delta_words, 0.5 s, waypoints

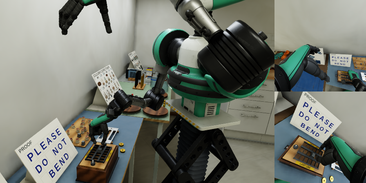R -137 489 777, 5 100 -6, -98 6 21, 10, tips 15 30 124, 15 65 126, 7 44 67, -10 41 60, -22 40 54. L -134 16 582, -12 94 33, 94 0 34, 96, tips 15 12 123, 21 -106 124, 4 -106 125, -13 -107 122, -28 -104 102. Base. Camera 611, 2 31 95, 100 -6 0

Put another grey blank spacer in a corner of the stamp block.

R left 79 down 5 away 124 tipaway 2 cw 14 tipleft 1 close 1t500500500i500499500m500500506r500499506l500500505 L right 0
